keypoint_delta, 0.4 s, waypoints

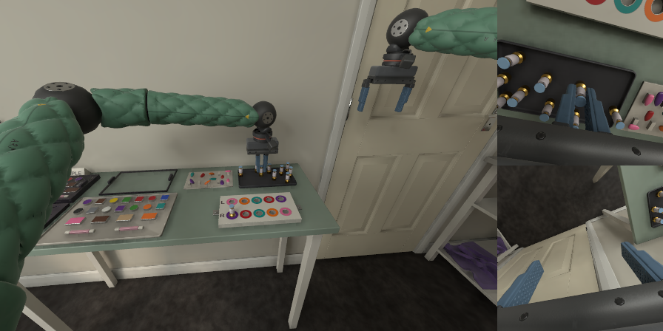R 429 137 620, 0 100 0, -100 0 7, 110. L 48 367 620, 0 100 0, -100 0 -9, 14. Camera 433, 0 50 87, 100 0 0

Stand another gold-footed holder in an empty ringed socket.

R500499499 L456487357506501500496501499
